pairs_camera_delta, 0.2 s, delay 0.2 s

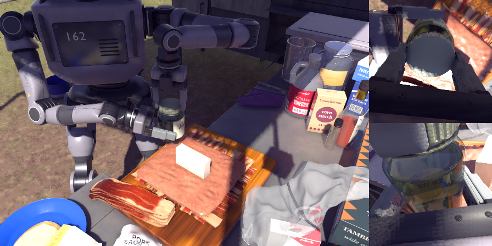R -34 12 960, 97 22 4, -11 59 -80, 85. L -43 -57 907, 1 81 59, 97 12 -19, 70. Camera 678, 0 -80 -59

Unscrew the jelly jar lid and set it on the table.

R: position x=+1 y=+1 z=-2 rotation rx=-0.6 ry=+1.1 rz=+1.3 grip=-10 | L: position x=-1 y=-2 z=-3 rotation rx=+0.2 ry=-40.6 rz=-29.3 grip=-10
